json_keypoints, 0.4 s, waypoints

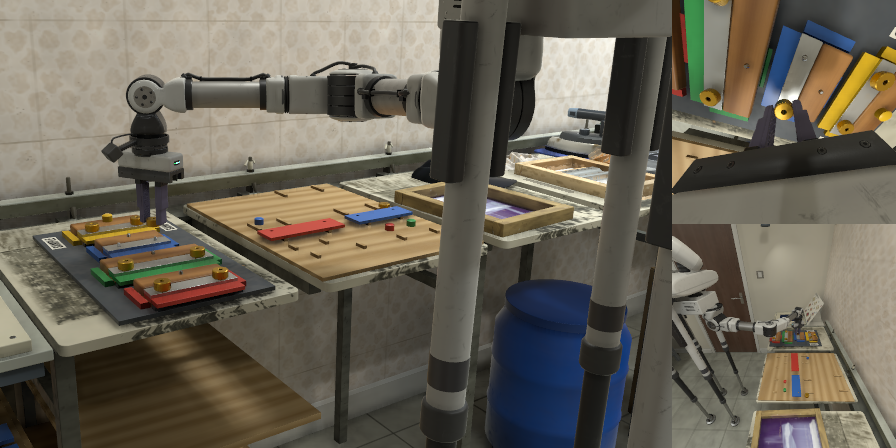R 802 254 81, -1 0 -100, 84 54 -1, 25. Base. Camera -467 753 478, 78 -56 -29, -58 -82 3
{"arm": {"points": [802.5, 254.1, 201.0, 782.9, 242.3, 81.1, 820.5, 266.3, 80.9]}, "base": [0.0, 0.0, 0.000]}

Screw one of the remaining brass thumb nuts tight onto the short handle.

{"arm": {"points": [803.3, 254.6, 198.0, 794.5, 249.9, 78.0, 811.3, 260.7, 78.0]}}
